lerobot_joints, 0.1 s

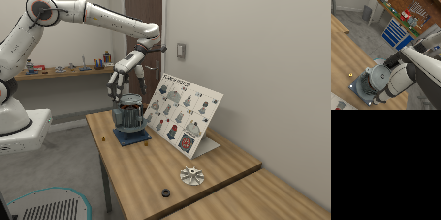R joints -1 33 73 -68 140 104, 577 -57 217, 0 0 -100, -92 -39 0, 131, tips 21 -11 176, 33 139 180, 9 144 178, -14 57 92, -31 55 83. Torso joints 504. Base. Camera 459 -889 512, 30 86 -41, 95 -32 3
{"j1.pos": -1.3, "j2.pos": 32.8, "j3.pos": 72.6, "j4.pos": -67.8, "j5.pos": 140.4, "j6.pos": 103.8, "grip.pos": 96, "thumb_x.pos": 20.9, "thumb_y.pos": -10.9, "thumb_z.pos": 176.4, "index_x.pos": 33.4, "index_y.pos": 138.7, "index_z.pos": 180.0, "middle_x.pos": 8.6, "middle_y.pos": 143.8, "middle_z.pos": 178.3, "ring_x.pos": -14.3, "ring_y.pos": 57.3, "ring_z.pos": 92.5, "little_x.pos": -30.8, "little_y.pos": 55.5, "little_z.pos": 83.3, "t1.pos": 504.0, "forward.pos": 0.0, "left.pos": 0.0, "turn_left.pos": 0.0}

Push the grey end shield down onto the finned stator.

{"j1.pos": -1.2, "j2.pos": 32.6, "j3.pos": 71.1, "j4.pos": -70.7, "j5.pos": 143.9, "j6.pos": 100.6, "grip.pos": 96, "thumb_x.pos": 21.0, "thumb_y.pos": -10.8, "thumb_z.pos": 176.5, "index_x.pos": 33.4, "index_y.pos": 143.7, "index_z.pos": 178.0, "middle_x.pos": 8.6, "middle_y.pos": 143.5, "middle_z.pos": 178.4, "ring_x.pos": -14.3, "ring_y.pos": 57.1, "ring_z.pos": 93.3, "little_x.pos": -30.4, "little_y.pos": 55.5, "little_z.pos": 83.8, "t1.pos": 503.9, "forward.pos": -0.1, "left.pos": -0.1, "turn_left.pos": 0.0}
